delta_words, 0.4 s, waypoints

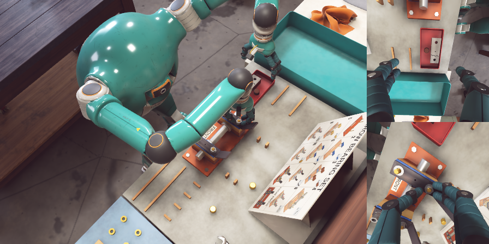R 72 1106 631, 0 100 1, 99 0 -11, 19, tips 0 -19 146, 12 17 147, -12 17 147. L 158 1034 806, 0 100 1, -74 -1 67, 115, tips 0 66 145, 12 -65 147, -12 -65 147. Base. Camera 1209, -9 86 49, 99 11 0

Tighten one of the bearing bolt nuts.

R down 3 away 1 ccw 10 open 1t500500500i500500500m500500500 L right 0 open 1t500500500i500500500m500500500
